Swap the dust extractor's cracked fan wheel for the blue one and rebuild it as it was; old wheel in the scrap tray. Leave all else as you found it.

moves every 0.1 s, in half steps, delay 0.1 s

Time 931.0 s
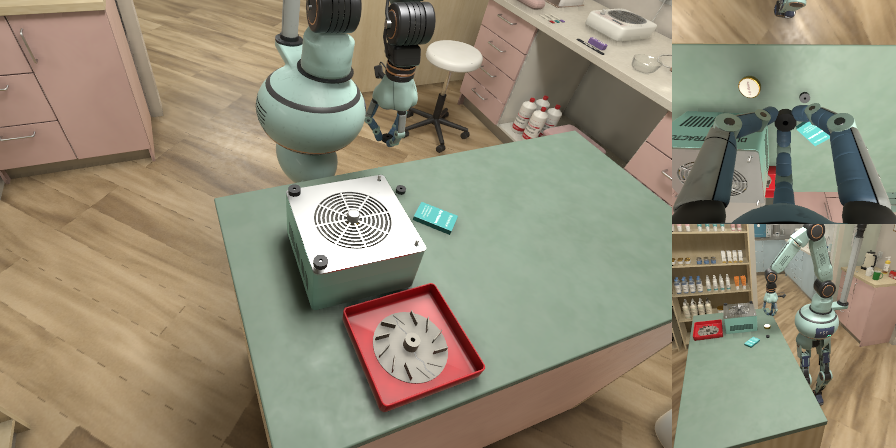C548 R539632443500600500600500503019t500484646i516509646m485509646e522510505

R486464420500392500500
R484488412501392501500
R484502412501392501500
R486512420500396500500
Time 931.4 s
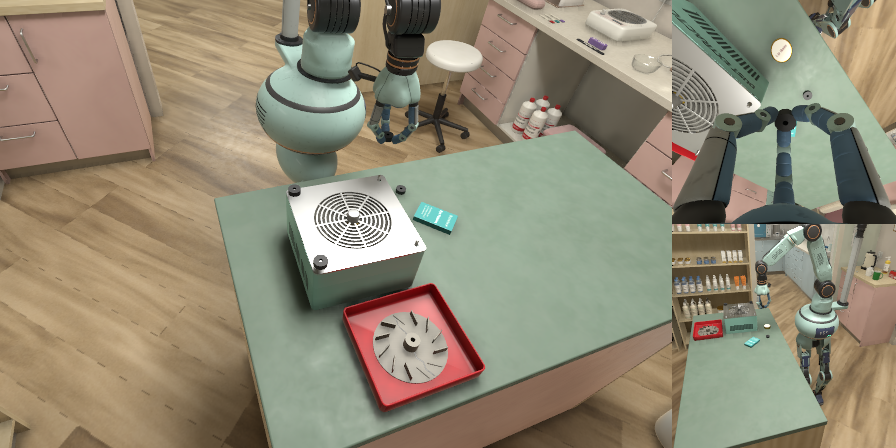C548 R536625425500600501568500574019t500484646i516509646m485509646e521514494

R490522444499406499500m515492492
R494528470497422500500
R498518489497456500500
R500506497499484501500
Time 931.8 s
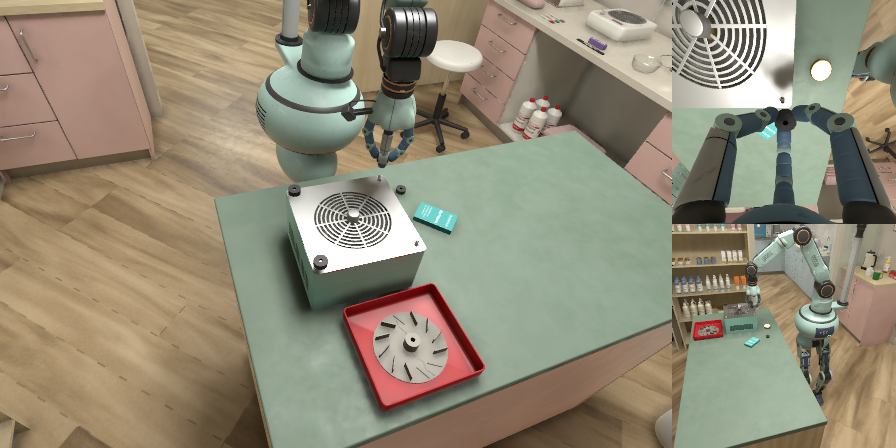C548 R534630415500600500511500599019t500484646i516509646m485509646e522518486

hold
hold
hold
hold
hold
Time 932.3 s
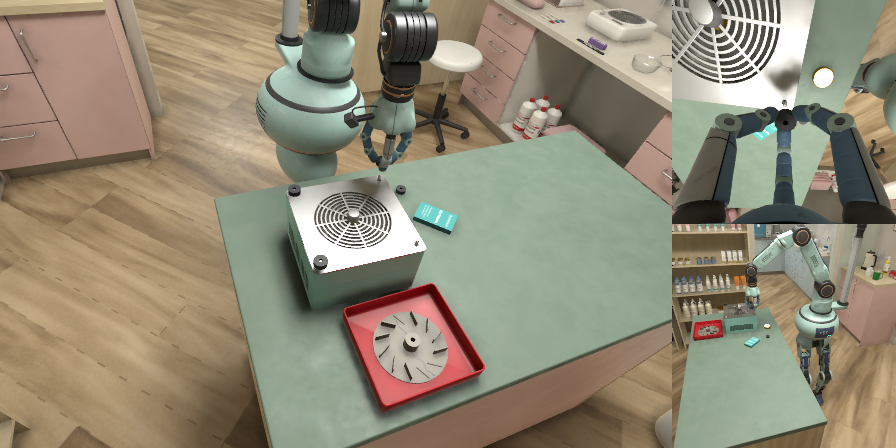C548 R534630415499600500508500600019t500484646i516509646m485509646e522518486

R500520500
R500536500
R501538499500500497500
R500530500
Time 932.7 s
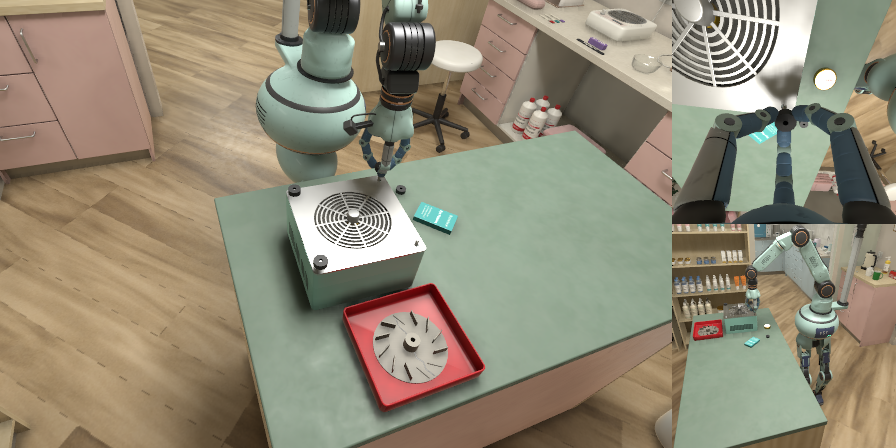C548 R534636415500600500508500600019t500484646i516509646m485509646e522520483

R499518501500500500500
hold
hold
hold
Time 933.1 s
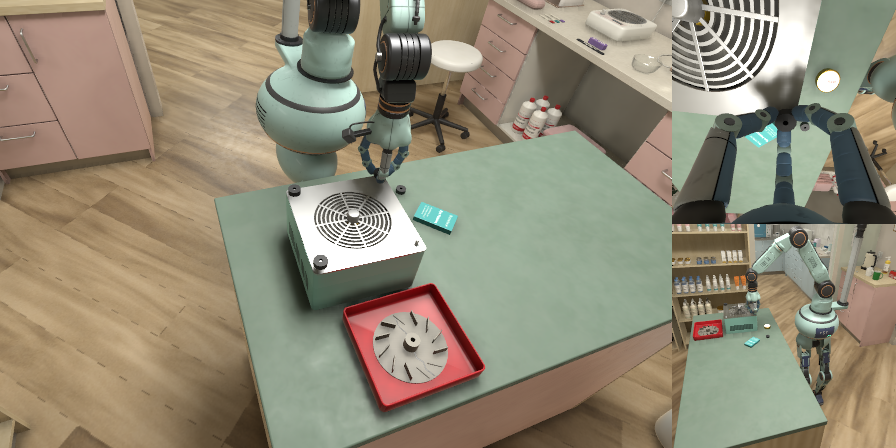C548 R534638415500600500508500600019t500484646i516509646m485509646e523521482

R500504500
R500510500500508500500
R500508500500546500500
R497502500500586500500
R497502500500608500500
